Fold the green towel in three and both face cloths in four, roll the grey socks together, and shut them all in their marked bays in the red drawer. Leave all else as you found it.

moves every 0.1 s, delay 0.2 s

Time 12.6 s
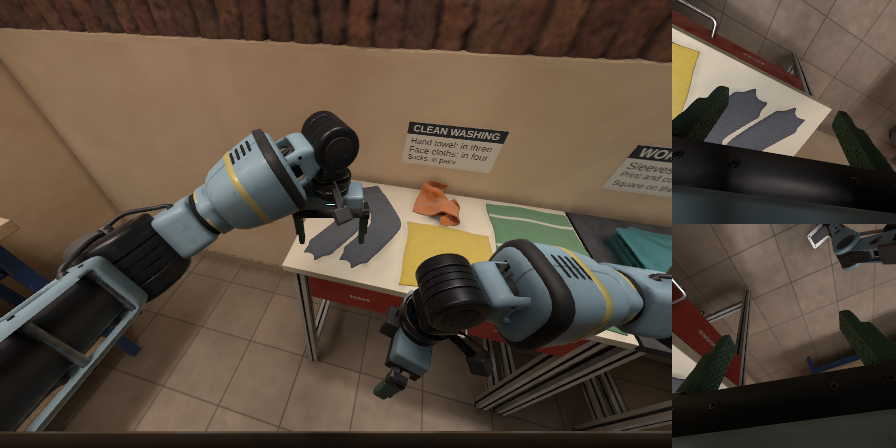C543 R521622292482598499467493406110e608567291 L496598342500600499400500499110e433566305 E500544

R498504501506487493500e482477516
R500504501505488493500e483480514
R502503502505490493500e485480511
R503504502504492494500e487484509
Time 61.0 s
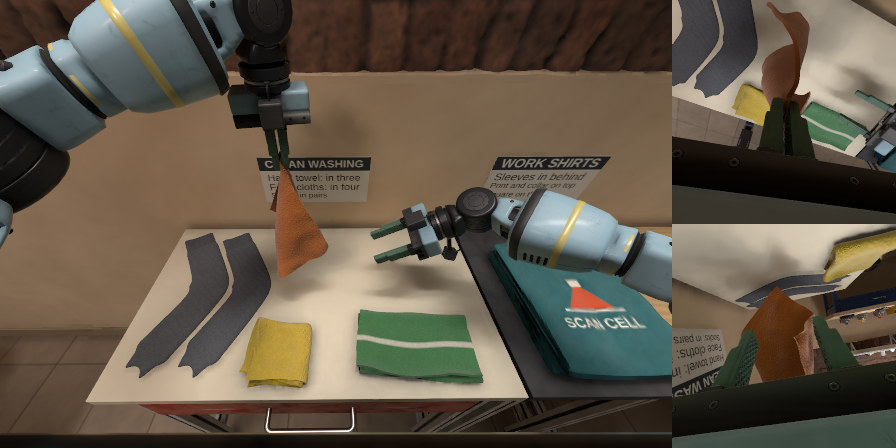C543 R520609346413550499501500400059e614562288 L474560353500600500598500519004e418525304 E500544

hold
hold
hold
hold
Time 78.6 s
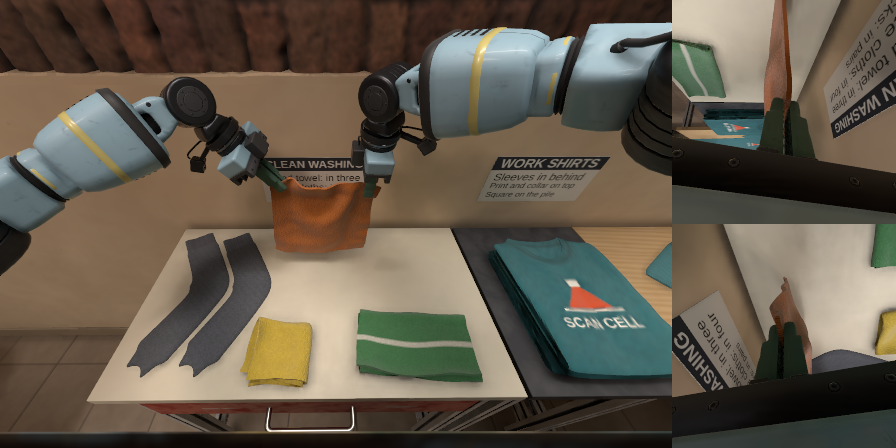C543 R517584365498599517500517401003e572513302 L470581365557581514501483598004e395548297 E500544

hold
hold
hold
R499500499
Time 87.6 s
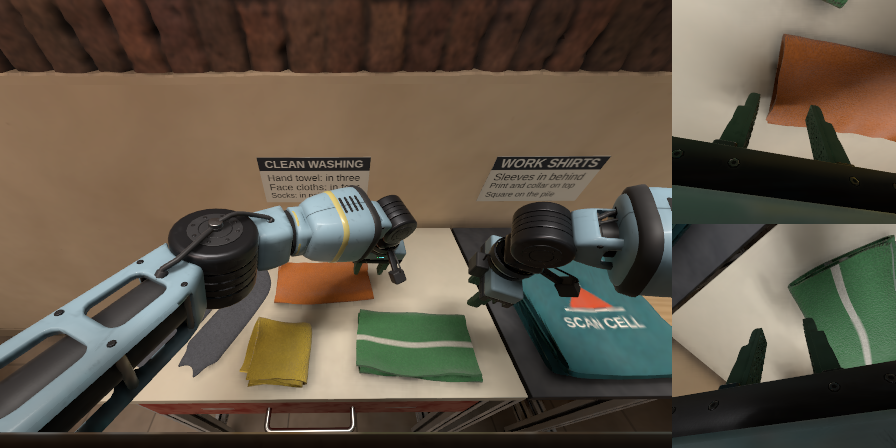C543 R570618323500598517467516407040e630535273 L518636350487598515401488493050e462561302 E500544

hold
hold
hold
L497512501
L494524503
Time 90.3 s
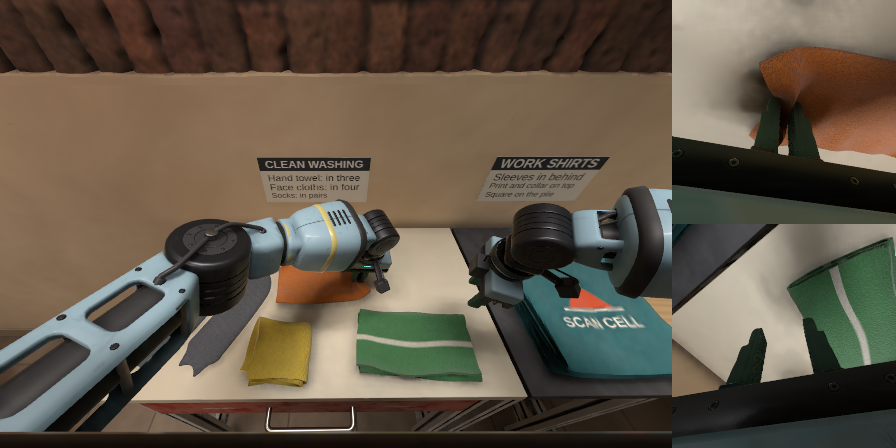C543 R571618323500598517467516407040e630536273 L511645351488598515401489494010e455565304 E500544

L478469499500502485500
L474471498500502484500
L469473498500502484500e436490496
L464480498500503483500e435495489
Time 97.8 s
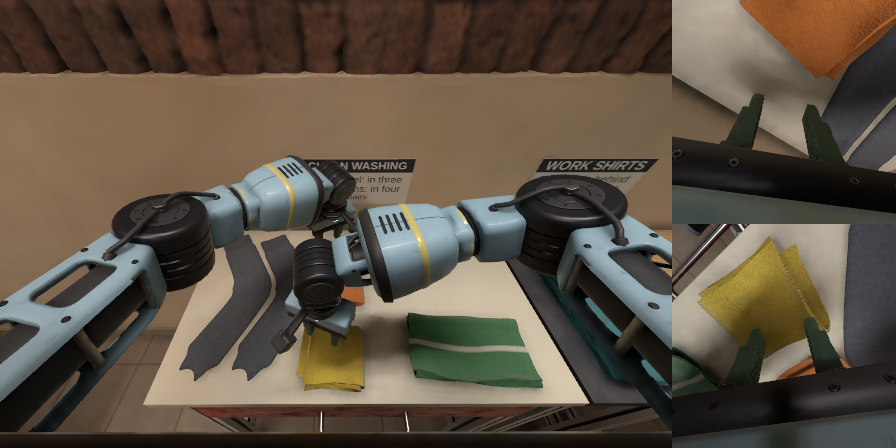C543 R493629305500600499408500539043e565552308 L492629370492599515413500451043e444558307 E500544

B502534502
B502532501
B502530500
B502527501
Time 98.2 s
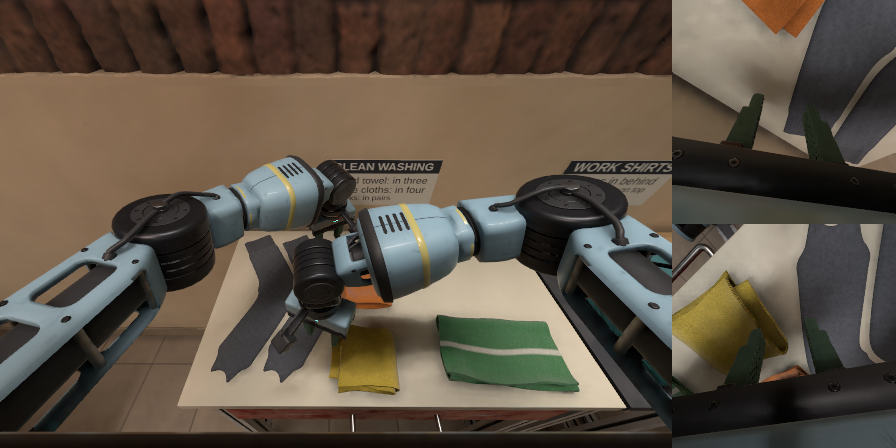C543 R493629305500600500408501539043e565552308 L492629371492599515413500451043e445558307 E500544

B502523501
B502519501
B501514500
B501510500
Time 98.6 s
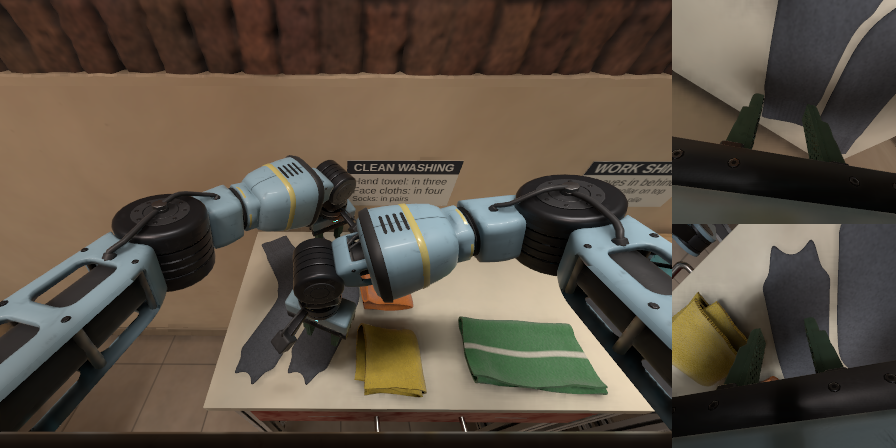C543 R493629305500600500408501539043e566552308 L492629371492599515413500451043e446558307 E500544

hold
hold
hold
hold
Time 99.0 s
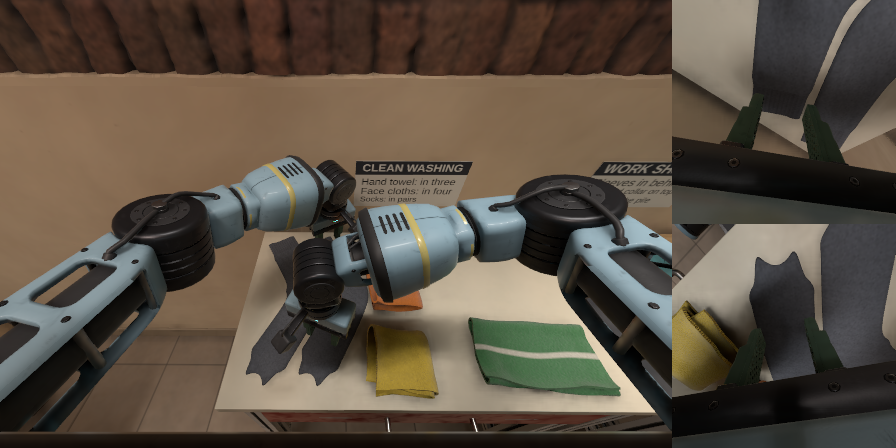C543 R493629305500600500408501539043e567552308 L492629371492599515413500451043e447558307 E500544

hold
hold
hold
hold
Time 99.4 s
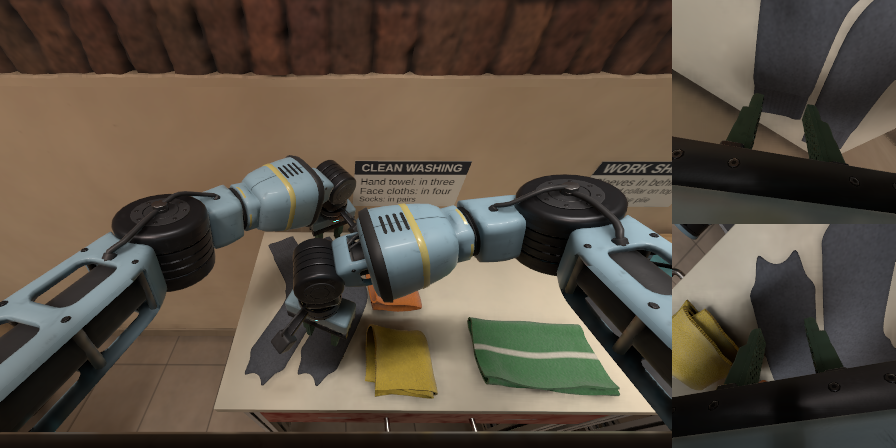C543 R493629305500600500408500539043e567552308 L492629370492599515413500451043e447558307 E500544

R500514500 L500514500
R500528500500501500500 L500528500
R501535500 L500534500
R501532501501501501500 L501530502
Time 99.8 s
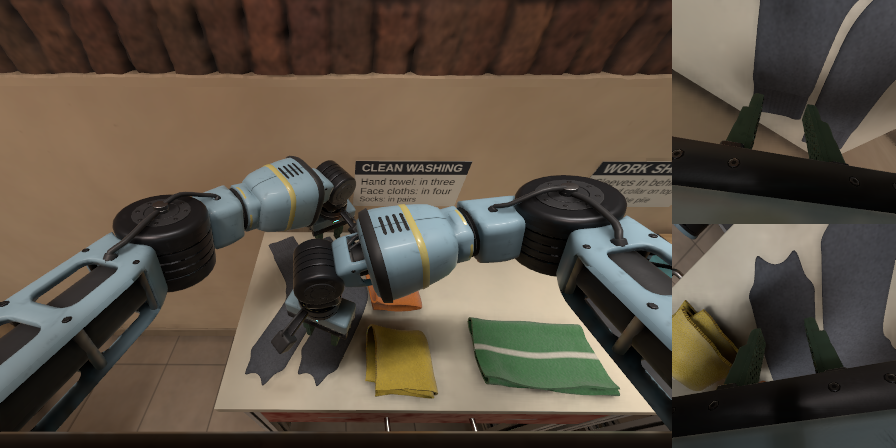C543 R492631306500600500408500539043e566554308 L492631371492599515413500451043e447559306 E500544

R501527500 L501526501
R500521500500501500489e496509498 L501521499501500500489
R499511499 L500511499
R500507499500500500490 L500508498500500500490
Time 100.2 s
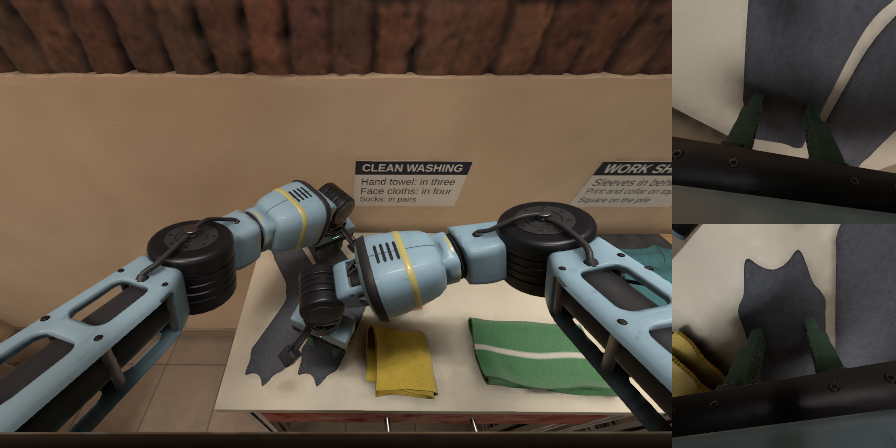C543 R493646305500600500409500541043e565562306 L492646371491599515413500451042e454568303 E500544

R500507498500500500490 L501508498499500500490
R500507498499500500490 L501508498499500500490
R500507498499500500490 L501508498499500499490
R500507498500500500490 L500508498499500499492
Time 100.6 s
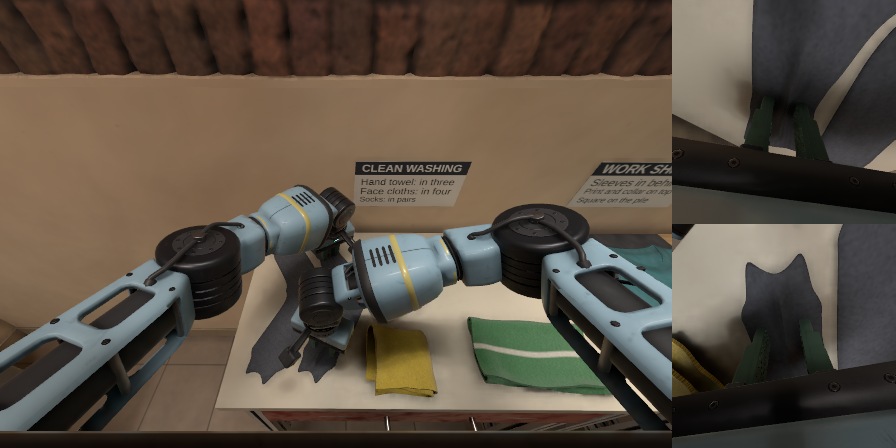C543 R492646306500600500409500541023e564562307 L492646371491598516413500451016e455568303 E500544

R501507498500500500491 L501508498499500500494
R501507498499500500494 L501508498
R501507499
L500508498
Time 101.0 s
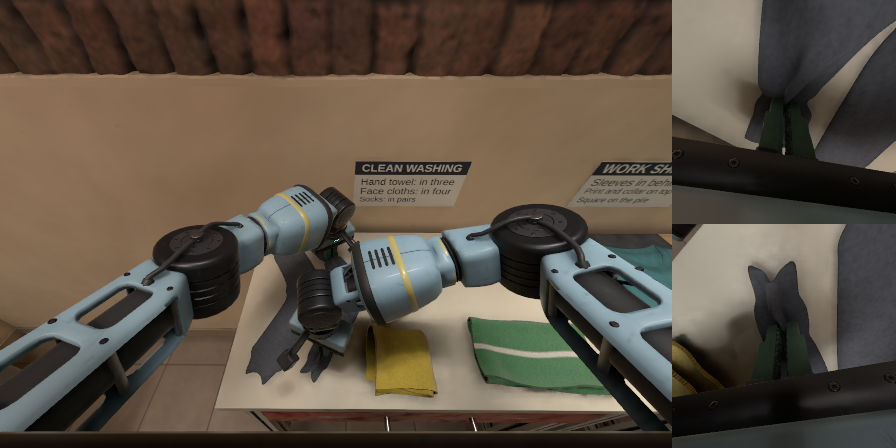C543 R492646305500600501409500541008e564562307 L493646371492598515413500451005e454568303 E500544

hold
hold
hold
hold
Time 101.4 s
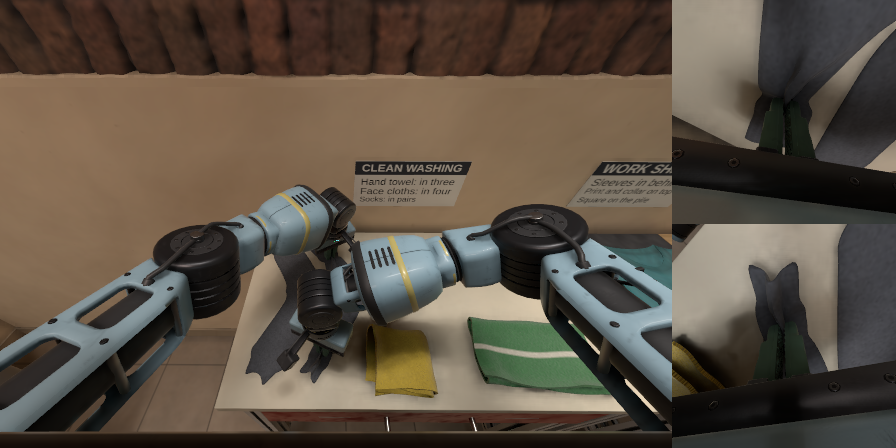C543 R492646305500600500409500541005e564563307 L493646371491598515413500451005e454568303 E500544

hold
R500505499 L500506498500500500500
R499494500493499503500 L499496498505500503500
R497482500487499506500 L497484499511500506500
R489476503487500506495 L487476501513500507500e470478510
R478479504490500504500 L475479501510500505500e467478507
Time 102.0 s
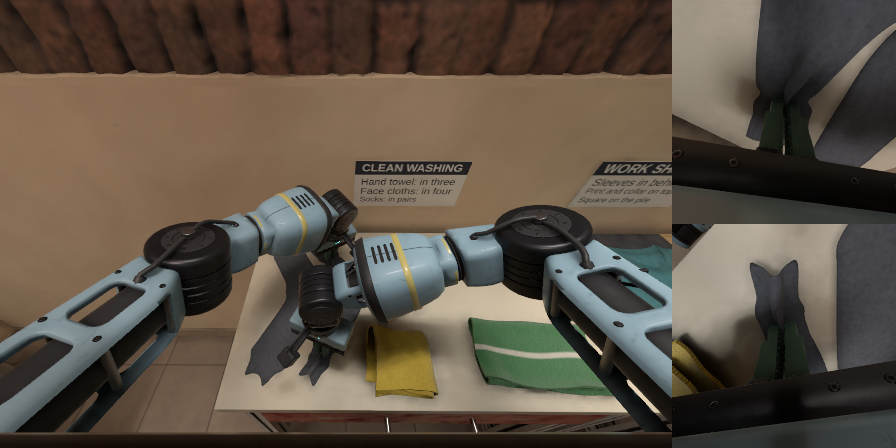C543 R492644304497600493409500541005e565563306 L493644369488597520413500452005e451567303 E500544

R467488506493499503500 L464489501505499503500e464486504
R462496508 L459496503e464493501
R460501508 L458502503e465497499
R460500509501499500500 L459501504e467496498
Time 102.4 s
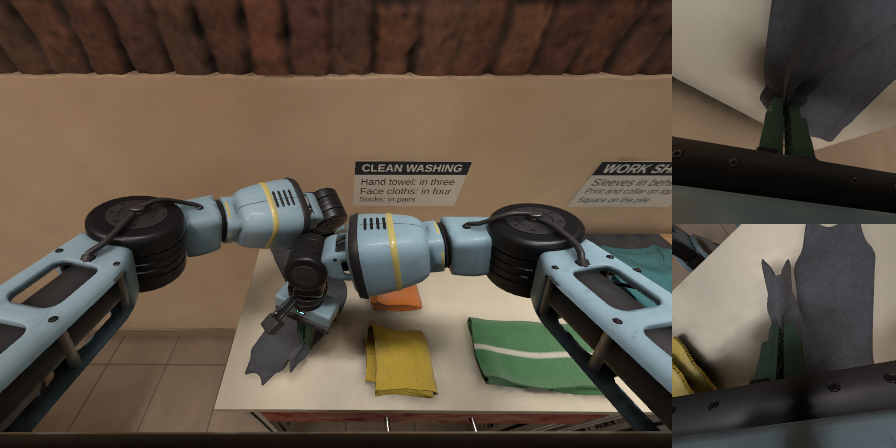C543 R479637307492598480408500540004e558563306 L479637370482593533413500451005e433559307 E500544

R468506506504499499500 L466507504497499499500
R478515503508499497500 L476515504492499496500
R490521502512500495500 L490521504489500494500
R500522500513500495510 L499522504487500493509
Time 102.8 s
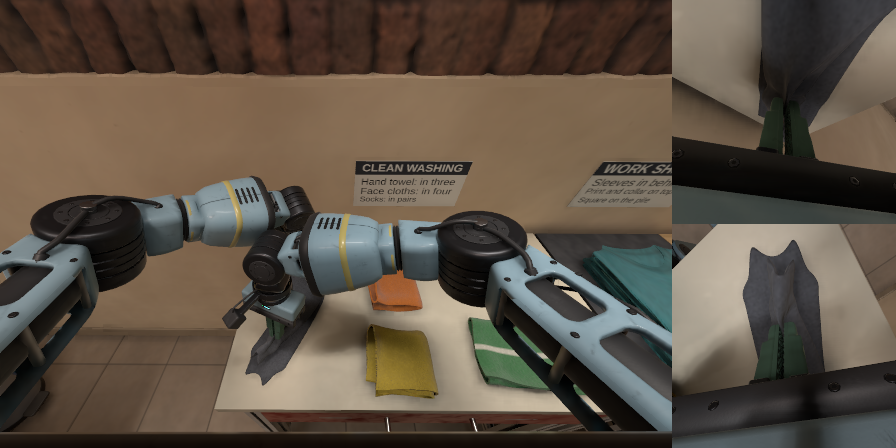C543 R465639310494599486408500539004e542564304 L464639372484595528413500450005e423560306 E500544

R504517498510500496500 L504517502490500495500
R502509498505500498517 L502509501496500498517
R500503498
R500503498500500500514 L498504500500500500513
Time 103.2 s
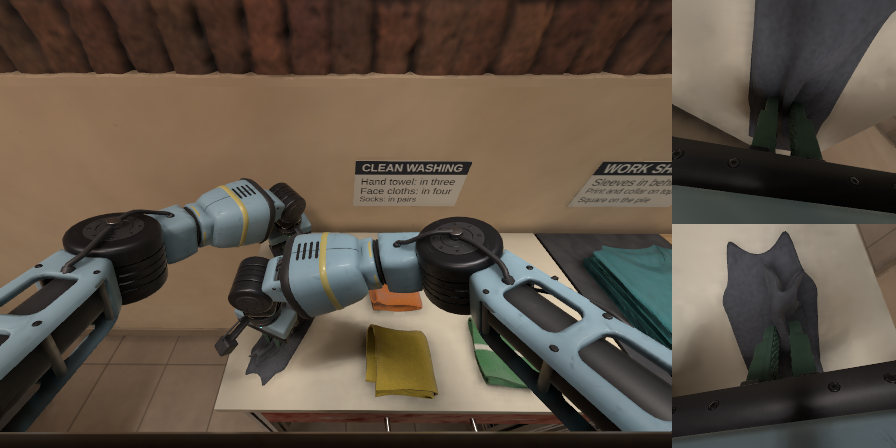C543 R465645310500600500408500539020e538565303 L464645374491598515413500450020e428565305 E500544

R500503498 L498504501
R501503498
L498504501
hold
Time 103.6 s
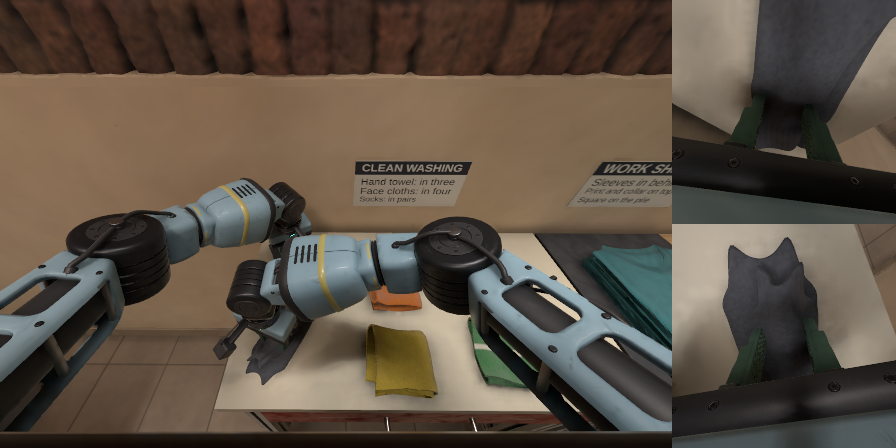C543 R465646309499600501408499539040e538564303 L464645374492599515413500450039e429565306 E500544

hold
R501500500e499496501 L498501500
R502484500499499499500 L497485499500501500500
R507466500499497499500 L496469496500504501500
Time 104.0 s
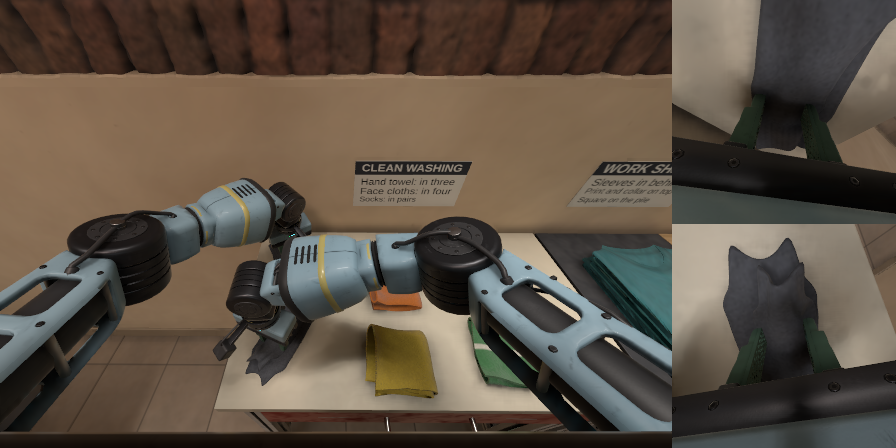C543 R465645309500600501408499539040e538564303 L464645374492599515413500450039e429565306 E500544

R524463502500489500500 L495466483500516501500e467475500
R543473503501481499500 L494477467498528502500e457478495
R555481504501475499500 L492487457497536503500e455484491
R560485504502471498500 L492491452496540503500e458487488
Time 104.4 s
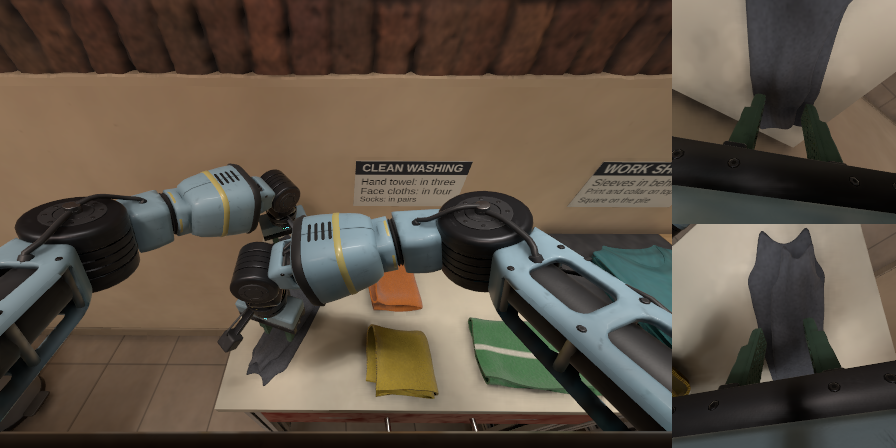C543 R472633309500600501404500528041e544557306 L463634369493599516406499465040e421558306 E500544

R562486505502470498500 L491492450496541503500e462488486
R562487505502471498500 L491493450495542503500e467489486
R563488505502470498500 L491494450495542504500e471490486
R563489506502469498503 L492496450496542503504e474492486
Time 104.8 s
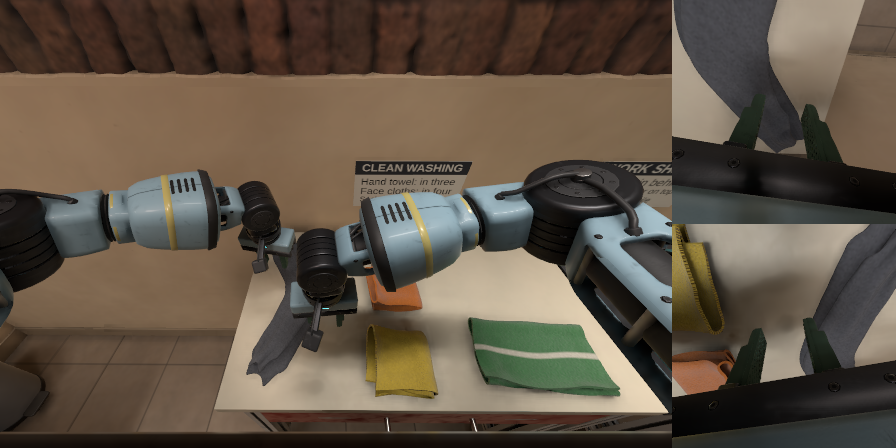C543 R497626311501600505401502487041e567548308 L459629349498599514403494523040e402552301 E500544

R563490508502468497500 L496499452497542503500e479494488
R562494510502467496503e554484477 L499505453497542503505e486497491
R562496512502465496500e551487473 L503509456498542503500
R562498514502464495505e548490470 L505511457498542503504
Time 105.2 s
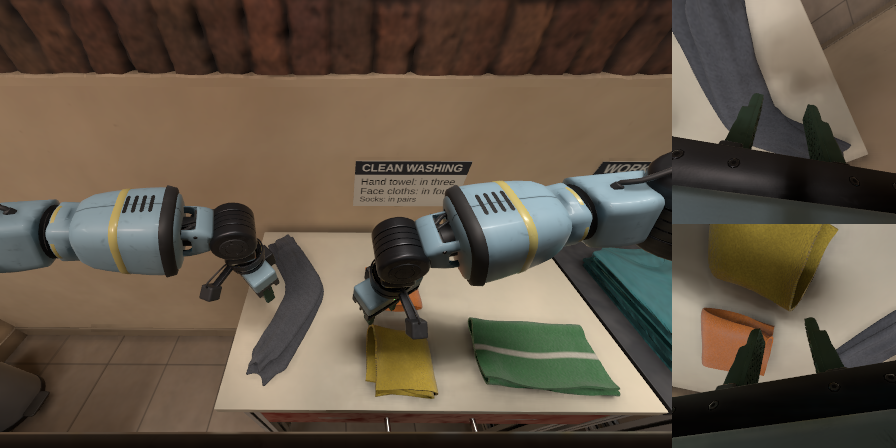C543 R528621315501600510421507439047e599538300 L457628326501600509442493581049e389548294 E500544

R562499514502463495500e545494467 L505513457498542503500
R561498514503463495503e542495464 L506512458499541503505
R560499514503464495500e539497462 L506513458499541503500
R557499513503465495500e533500463 L506512460499539502500
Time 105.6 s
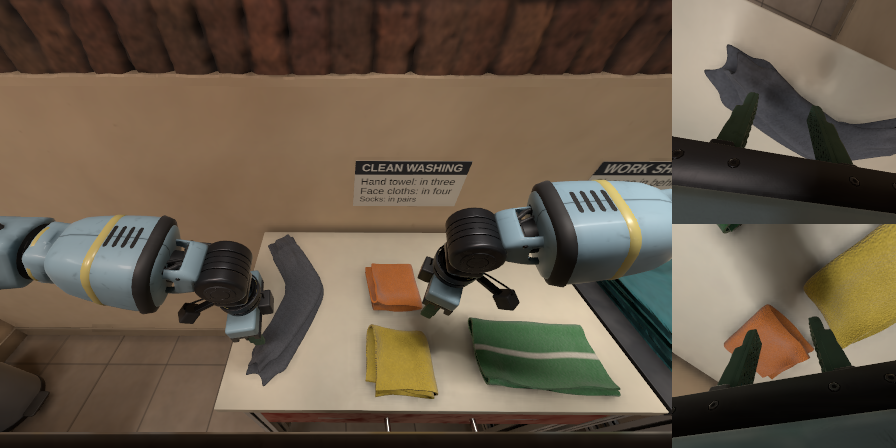C543 R554620321501599514465513407055e619535285 L459633307502600507501493600058e388549293 E500544

R539499509502476496500 L503508474499526501500
L501503490
R501500502500498499500 L499501499499502500500
hold
